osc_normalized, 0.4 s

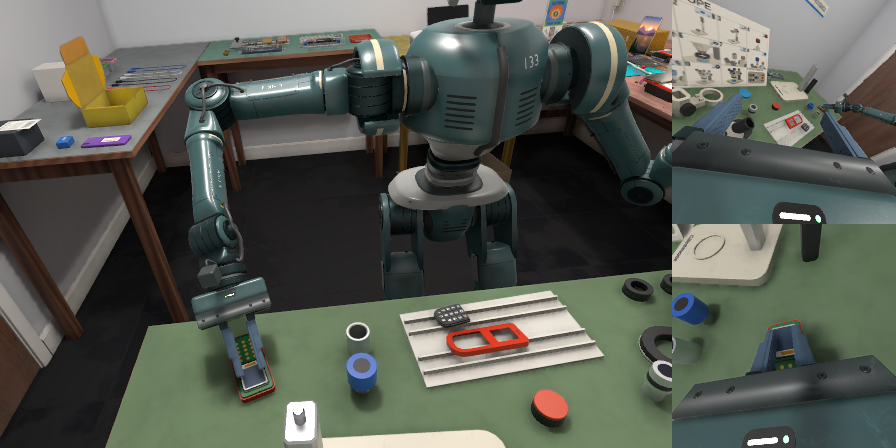R 466 -479 37, 74 22 -64, 29 -96 0, 22. L 365 249 292, 67 -72 -19, -67 -69 25, 110. Base. Camera 871 -359 567, -82 5 -58, 10 99 -5

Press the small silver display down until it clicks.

[-0.001, -0.001, -0.009, 0.000, 0.000, 0.000, 0.76, 0.000, 0.000, 0.000, 0.000, 0.000, 0.000, -1.00, 0.000, 0.000, 0.000]
